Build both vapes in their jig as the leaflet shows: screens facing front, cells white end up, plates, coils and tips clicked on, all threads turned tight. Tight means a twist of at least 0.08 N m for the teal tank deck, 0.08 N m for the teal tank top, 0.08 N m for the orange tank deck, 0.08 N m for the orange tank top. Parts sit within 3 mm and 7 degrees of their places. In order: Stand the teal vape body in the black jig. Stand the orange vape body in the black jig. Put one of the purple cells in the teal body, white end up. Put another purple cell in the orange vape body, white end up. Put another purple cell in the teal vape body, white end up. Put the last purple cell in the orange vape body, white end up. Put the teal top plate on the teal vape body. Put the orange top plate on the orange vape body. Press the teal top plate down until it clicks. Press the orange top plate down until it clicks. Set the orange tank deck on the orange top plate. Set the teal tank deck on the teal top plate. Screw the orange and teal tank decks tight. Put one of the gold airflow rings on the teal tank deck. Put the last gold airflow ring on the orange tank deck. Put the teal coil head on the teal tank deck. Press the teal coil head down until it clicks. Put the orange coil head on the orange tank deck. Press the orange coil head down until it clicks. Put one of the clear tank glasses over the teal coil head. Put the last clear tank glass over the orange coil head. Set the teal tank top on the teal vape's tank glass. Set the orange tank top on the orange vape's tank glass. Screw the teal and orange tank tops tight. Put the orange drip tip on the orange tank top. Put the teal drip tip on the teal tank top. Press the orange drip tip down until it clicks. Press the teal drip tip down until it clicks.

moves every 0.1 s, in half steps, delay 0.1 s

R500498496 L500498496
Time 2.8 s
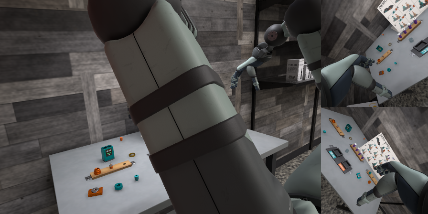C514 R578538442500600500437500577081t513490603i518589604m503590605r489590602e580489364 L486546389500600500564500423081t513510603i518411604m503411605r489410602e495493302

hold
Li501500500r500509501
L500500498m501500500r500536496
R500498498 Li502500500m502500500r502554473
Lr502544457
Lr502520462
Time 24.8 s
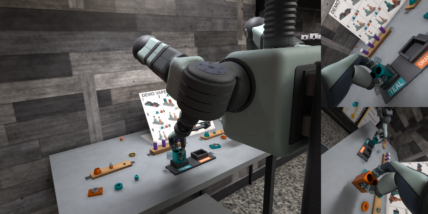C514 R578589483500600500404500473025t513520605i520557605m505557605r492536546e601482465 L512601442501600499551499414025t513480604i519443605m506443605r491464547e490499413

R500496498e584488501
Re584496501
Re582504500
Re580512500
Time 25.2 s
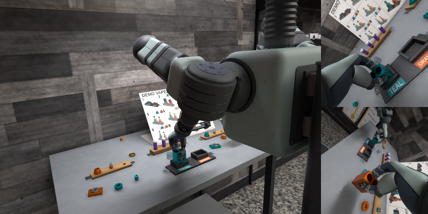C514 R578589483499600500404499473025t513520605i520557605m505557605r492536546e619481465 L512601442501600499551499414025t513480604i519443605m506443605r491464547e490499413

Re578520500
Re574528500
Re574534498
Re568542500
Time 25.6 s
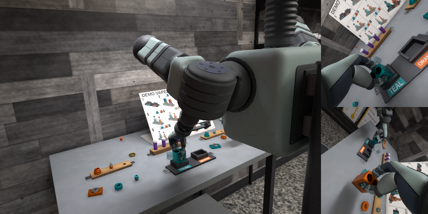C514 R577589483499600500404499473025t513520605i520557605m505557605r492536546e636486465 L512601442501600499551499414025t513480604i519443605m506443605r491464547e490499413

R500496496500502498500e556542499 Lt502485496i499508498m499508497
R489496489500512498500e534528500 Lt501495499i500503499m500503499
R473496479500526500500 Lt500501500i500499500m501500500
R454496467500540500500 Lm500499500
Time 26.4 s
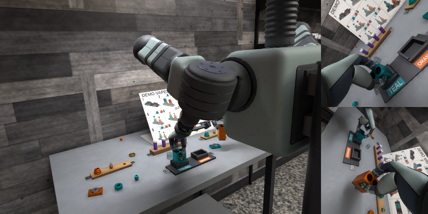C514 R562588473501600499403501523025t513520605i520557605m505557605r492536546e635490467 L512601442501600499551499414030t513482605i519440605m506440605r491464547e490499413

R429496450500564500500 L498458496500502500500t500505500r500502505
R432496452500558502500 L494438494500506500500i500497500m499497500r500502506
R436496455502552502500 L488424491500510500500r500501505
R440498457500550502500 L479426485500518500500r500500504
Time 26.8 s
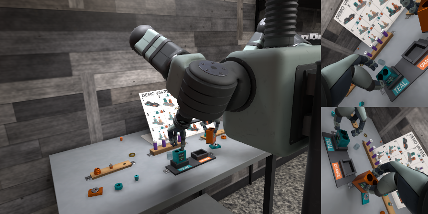C514 R548588464501600500420501560025t513520605i520557605m505557605r492536546e602481465 L511589441501600499548499412040t513487605i519434605m505434605r491466553e487488406

R442498457500550502500 L459448474500536498500
R446500459500548502500 L446472467500550498500e357524362
R458508470500538500500 L438492465502556498500
R475518481500524500500 L438506465502556500500
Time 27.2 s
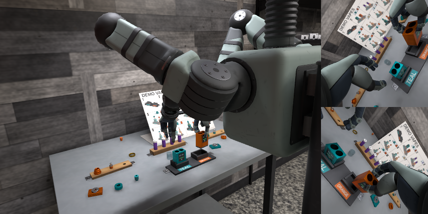C514 R536589456500600500445500584025t513520605i520557605m505557605r492536546e573479449 L498582434502600499514499401040t513487605i519434605m505434605r491466555e462490380

R492518492500512500500 L440510467502558500500
R502510498 L440512469500564502500
L436512465502566502500
L432512462502566500500
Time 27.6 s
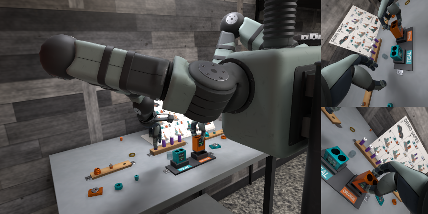C514 R536592456500600500448500585025t513520605i520557605m505557605r492536546e568481447 L486585428500600499475499403040t513487605i519434605m505434605r491466555e450504350

L432514462502564500500
L436512465502562500500
L449510471500552500500
R504498500 L465506480500536500500
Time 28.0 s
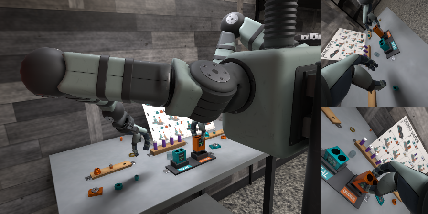C514 R535591455500600500448500585025t513520605i520557605m505557605r492536546e568481447 L473588421501600500437501422040t513487605i519434605m505434605r491466555e450508342

L483502487500520502500
L494500494500508502500
hold
hold
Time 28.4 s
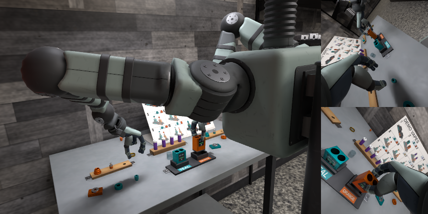C514 R536591455500600500448500585025t513520605i520557605m505557605r492536546e568481447 L470588420500600500430501428040t513487605i519434605m505434605r491466555e450508342

hold
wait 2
R504500500 L506498500
hold
R504500500
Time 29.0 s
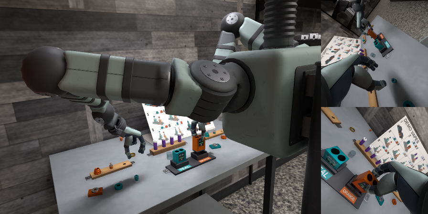C514 R536592456500600500448500585025t513520605i520557605m505557605r492536546e568482447 L470588420500600500430500428040t513487605i519434605m505434605r491466555e450508342

R504498500
hold
R504498500
R504500502500500498500
R506502504
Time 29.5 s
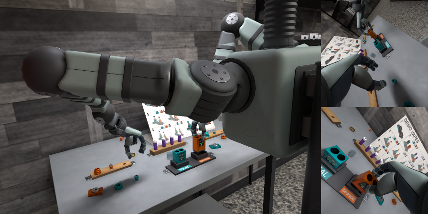C514 R536592456500600500448500585025t513520605i520557605m505557605r492536546e569482447 L470588420500600500430500428040t513487605i519434605m505434605r491466555e450508342

R504502504500500498500
hold
hold
hold
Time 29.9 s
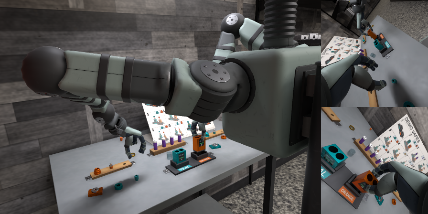C514 R536592457502600500448501585025t513520605i520557605m505557605r492536546e569482447 L470588420500600500430500428040t513487605i519434605m505434605r491466555e450508342

hold
R504504498502500500500
R504510496502498500500
R502514498502498500500
R502514498
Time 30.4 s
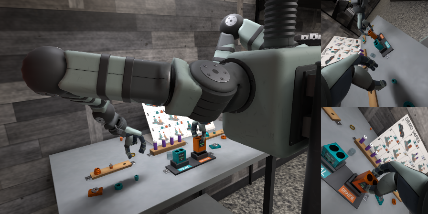C514 R536594456502600501447500585025t513520605i520557605m505557605r492536546e567484447 L470588420500600500430500428040t513487605i519434605m505434605r491466555e450508342

R502518498
R502524498
R502524500e491530516
R504518500e499528520
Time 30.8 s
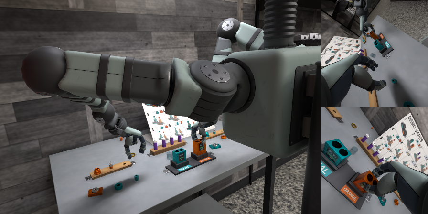C514 R536599456502600502447500585025t513520605i520557605m505557605r492536546e564488448 L470588420500600500430500428040t513487605i519434605m505434605r491466555e450508342

R504510498e501518514
hold
Rm500491497
hold
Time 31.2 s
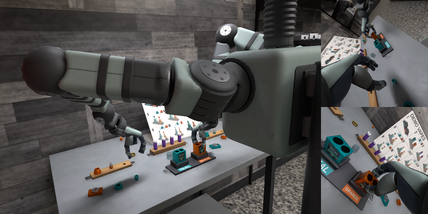C514 R536600456502600502447499585025t513520605i520557605m505557605r492536546e565490450 L470588420500600500430500428040t513487605i519434605m505434605r491466555e450508342

Rt502516496i499492498m500493498 L504500502t500498500i500502500m500502500
Rt500505499i500497499m500497499 L509500521500492500500i500501500m500501500
Rt500499500i500501500m499500500 L516502543500482500500t500493499i500503500m500503499
Rm500501500 L524504569500470500500t500499500i500501500m500502500
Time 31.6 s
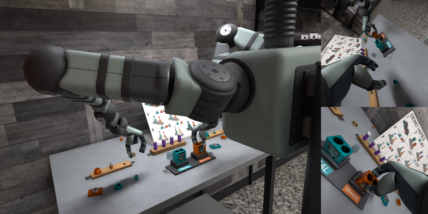C514 R536600456502600502447500585027t513519605i520558605m505558605r492536546e565490450 L472589424500600500435500424036t513485604i519436605m505436605r491466555e449507346

Rt500499500i500501500 L531504592500462500500t500498500i500501500m500502500e502498580
Rm500501500 L534504606500456500500t501491499i500505499m500505499r500500499e507500595
R502496500t500497500i500503500m500503500 L536506612500452502500t500498500i500501500m500501500r500500501e516500607
R502478500t500494500i500507500m500507500r500499503 L536506614500452502500t500502500m500499500e524502609
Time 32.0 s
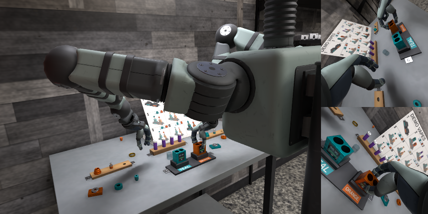C514 R536600456502600502447500585030t513517605i520560605m505560606r492536546e565490450 L478590445500600499460500408026t513479604i519439605m505440605r491466555e451506365

R500454502500498500500i500506500r500498505 L538506614502452500500r500500501e536504614
R487434517500488500500t500497500i500503500m500503500r500498506 L536506606502454500500e542506606
R472428535500476500500r500499505 L533504596502458502500
R451448557498460502500r500500504 L526502576502468502500
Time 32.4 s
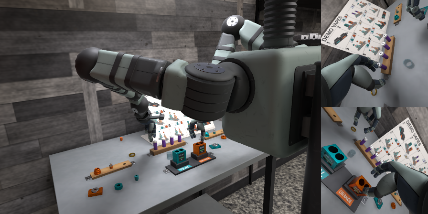C514 R532587461502600502437500578040t513513605i520566605m505566606r492534553e575480452 L485592470500600500495500400033t513483604i519438605m505438605r491466556e459507387

R434476577498446502500 L517502551500478502500
R425492590500440502500 L509500526
R423496592500438502500r500500501 L504500508500496500500
R427506584500440502500
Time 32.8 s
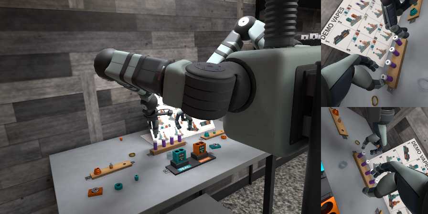C514 R518585477501600500413501549040t513513605i520566605m505566606r492534555e587485463 L487592476500600500502500400033t513484604i519438605m505438605r491466556e464508395

R436518571500448502500 L498498494502500500500
R457530546500464502500
R481538523500482502500
R496526506
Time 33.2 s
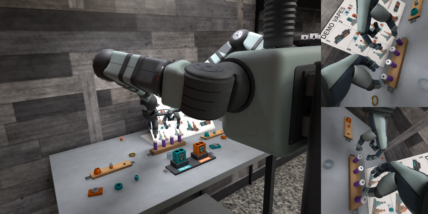C514 R508591488500600500403500524040t513513605i520566605m505566606r492534555e584496467 L486592475500600500502500400033t513484604i519438605m505438605r491466556e464508394

R502510498
hold
hold
hold
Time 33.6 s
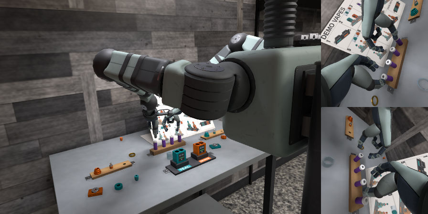C514 R508592488500600500403500524040t513513605i520566605m505566606r492534555e583497468 L486592475500600500502500400033t513484604i519438605m505438605r491466556e464508394

hold
hold
R500498498 L500498498
hold
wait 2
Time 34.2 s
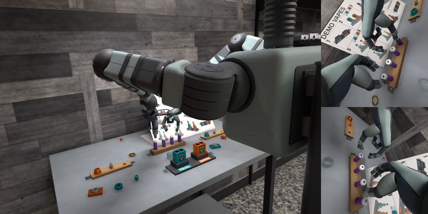C514 R507592488500600500403500524040t513513605i520566605m505566606r492534555e583498467 L486592475500600500502500400033t513484604i519438605m505438605r491466556e464508394

R502516496t500504500i500497500m500497500 L498518498
R500534496i500498500 L494536498
R500542496t500511498i499495499m500495498r500500498 L496542498
R500536498t500501500i500498500m500499500r499500500 L500536498
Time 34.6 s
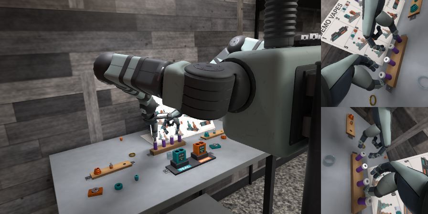C514 R507598488500600500403500524033t513517604i520563605m505562605r492534555e581502468 L485598475500600500502500400033t513484604i519438605m505438605r491466556e464511395

R502520498r500500501 L502520498
Rr500500501
hold
L502498496
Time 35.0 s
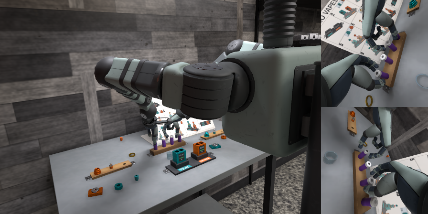C514 R507601488500600500403500524033t513517605i520562605m505562606r492534556e581504468 L485601475500600500502500400033t513484604i519438605m505438605r491466556e464513396

hold
R502500500
Rt500504500i500496500m500496500 Lt500497500i500503500m500503500
Rt500508500i500493500m500492500 Lt500493500i500507500m500507500
Rt500511500i500490500m500490500 Lt500490500i501510500m500509500
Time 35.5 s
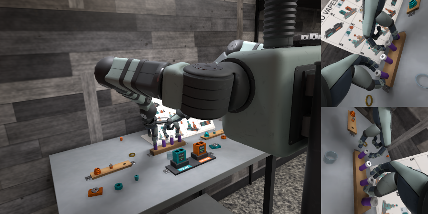C514 R507601488500600500403500524029t513518605i520560605m505560606r492534556e581504468 L485601475500600500502500400030t513482604i519439605m505439605r491466556e464513396

Rt500505500i500494500m500494500 Lt500496500i501503500m500503500
Rt500504500i500495500m500495500 Lt500494499i500503499m500503499r500500499
Rt500504499i499497499m500497499 Lt500501500i500502500m500501500
Rt501512496i499494498m500494497r500500498 Lt500498500i500504500m500504500
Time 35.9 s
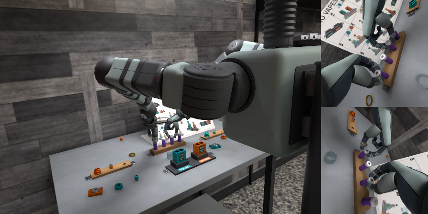C514 R507601488500600500403500524014t513525605i520552606m505552606r492534556e581504468 L485601475500600500502500400016t513474604i520446605m505445605r491466555e464513395

Rt501518493i498492497m499492496 Lt500498501
Ri499492497r500500497 Lm500503500r500500501
Rt501517494i499490497m500492497 Lt500495498i499502499m500502499r501500500
Rm500491496r500500498 Lt501487495i499506498m500505497r500500498
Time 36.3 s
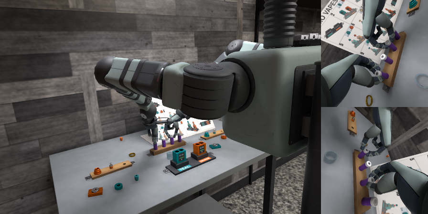C514 R507601488500600500403500524011t513528604i520551605m504551605r492534553e581504468 L485601475500600500502500400014t513474605i520448605m505448605r491466555e464513395

Rr500500498 Lt502480492i498510497m500508496
R502488498r500500498 L502490498t502482493i498510497m500508496r500500497
R502474498 L502474498t502482493i498511496m500509496
R502458498i498492497r500500498 L502458498r500500498
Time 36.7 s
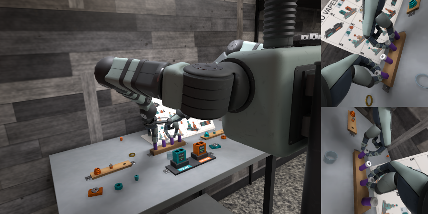C514 R507599488500600500403500524010t513528604i521550605m505551605r492534550e581502468 L485599475500600500502500400010t513472604i520449605m505448604r492466552e464511395

R502450496500498500500 L502450496r500500498e498478492
R504454492500494500500 L509450488500496500500r500500498e497478488
R509466486500486500500t502516495m500492497r500501498 L517458475500490500500
R521478483500480500500e526490507 L533462454500482500500r500500498
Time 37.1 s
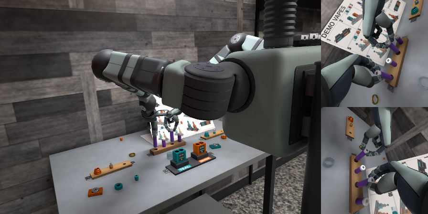C514 R508591487500600500402500521010t513528604i521550605m505551605r492534549e584496467 L486590474500600501504501400010t513472604i520450605m506448604r492466550e463506392

R541488484500478500500e535490512 L548460432498472502500
R565494487500478500500 L561456417498464502500
R589496491500480500500t502514495i498493498m500493497r500501499 L569452408500460500500r500499499
R608498494500480500500t502513496 L565454409500460500500
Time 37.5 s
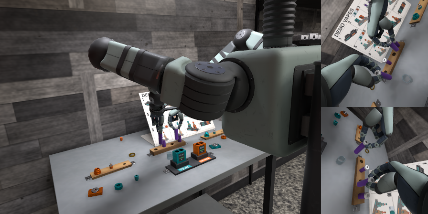C514 R520589484500600500400500504011t513528604i520550605m505551605r492535547e594492469 L498581457501600500529500404010t513472604i520450605m506448604r492466548e466496391

R622498497500480500500t501512496i498494498m500494497 L559458417498464502500
R630500499500480500500t501511497r500501500 L548474432498472502500
R630500499500480498500t501511496 L535496450498478502500r500499499e562462531
R628500497500480498500 L522514465500484500500e552480531
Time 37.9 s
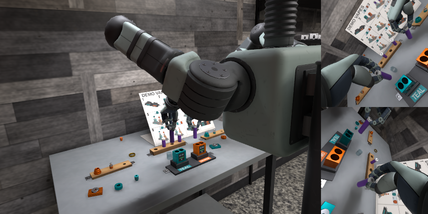C514 R543589484499600500400499491011t513527604i520551605m506551605r492536547e613488470 L508575444500600500547500412010t513472604i520450605m506448604r492465548e479484397

R622498497500482498500t501512496 L511526479
R610498496500484500500t501515495i499492497m499493497 L505524488
R594498495500486498500t502519493i499491496m499492496e565498483 L500514494498498500500
R574498496500488498500t502520492i499490496m499491496e549500487
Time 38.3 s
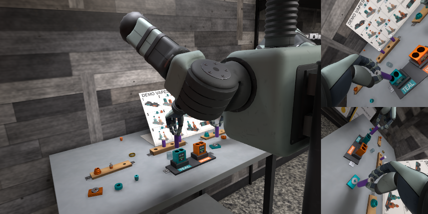C514 R568589483499600500402499479011t513527604i520550605m505551605r492536547e630486467 L510580440500600500552500414010t513472604i520450605m506448604r492464547e484485402

R554498497500492498500t502520492m500490496 L500498496500500500500
R532498498500494498500t501514496i498493498m500493498 L500498498
hold
hold
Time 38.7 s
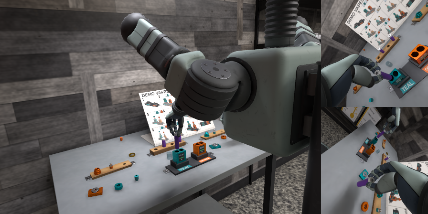C514 R578589483500600500404500473011t513528604i520551605m505551605r492536547e635485465 L510580440500600500552500415010t513472604i520450605m506448604r492464547e484485402

Rt501512496i499493498m500494497
Rt501510497i499494498m500495498
Rt501508497i499495498m500496498
R500498496t501507498 L500498496
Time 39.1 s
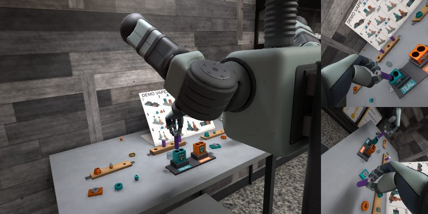C514 R577589483500600500404500473011t513527604i520551605m505551606r492536547e635485465 L510580440500600500552500415010t513472604i520450605m506448604r492464547e484485402

Ri499496499 L500498494
Rt501511497i499495499m500495498 L498498494
R498498496t501514496i499493498m500494498
hold
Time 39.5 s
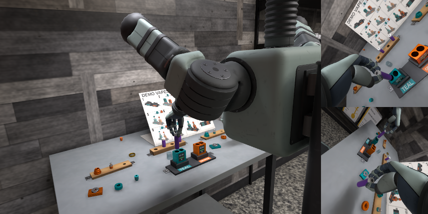C514 R578589483500600500404500473011t513527604i520551605m505551605r492536547e634485465 L510580440500600500552500415010t513472604i520450605m506448604r492464547e484485402

Rt501512496
Rt501510497i499495498m500495498 L500500498
Rt501508498 L500508496504500500500
Rm500496498 L498514496506500500500
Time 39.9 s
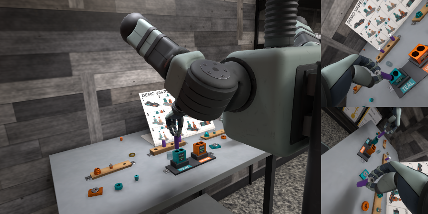C514 R577589483500600500404500473011t513527604i520551605m505551606r492536547e634485465 L510580440500600500552500415010t513472604i520450605m506448604r492464547e484485402

Rt501508498i499496499 L498512496
L498508496
L500506496
L500506498
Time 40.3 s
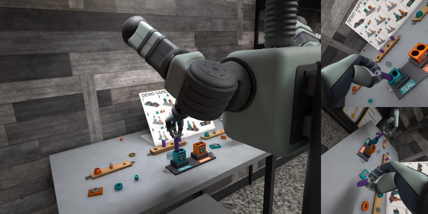C514 R577589483500600500404500473012t513527605i520551605m505551605r492536547e634485465 L510583440500600502552502415010t513472604i520450605m506448604r492464547e484487404

L500508498
L500508496
L500506496
Rt501508498
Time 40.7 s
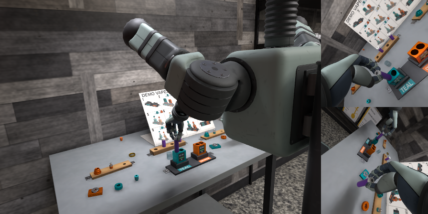C514 R577589483500600500404500473012t513527605i520551605m505551605r492536547e634485465 L510584440500600502552502415010t513472604i520450605m506448604r492464547e485488405

hold
hold
Rr500500501 L500514496
L500530496
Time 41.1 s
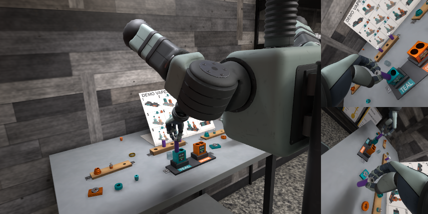C514 R577589483500600500404500473012t513527605i520551605m505551605r492536547e634485465 L510585440500600502552502415010t513472604i520450605m506448604r492464547e485489405

L500542498
L500544498
L498534496
L500522496
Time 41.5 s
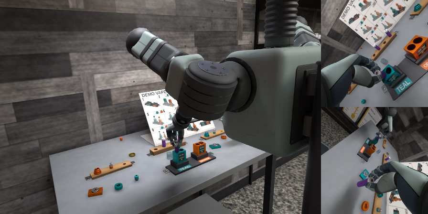C514 R577589483500600500404500473012t513527605i520551605m505551605r492536548e634485465 L510594440500600502552502415010t513472604i520450605m506448604r492464547e486496410

L500510496
L500502496
hold
hold
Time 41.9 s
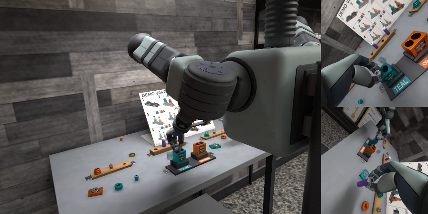C514 R577589483500600500404500473012t513527605i520551605m505551605r492536548e634485465 L510596440500600502552502415010t513472604i520450605m506448604r492464547e486497410

R489492489500510500500 Lt501491497i499505498m499505498
R477488481500522502500 Lt500499500i500501500m500501500
R463482472500536502500 Lt500501500i500499500m500499500
R452478465500546500500
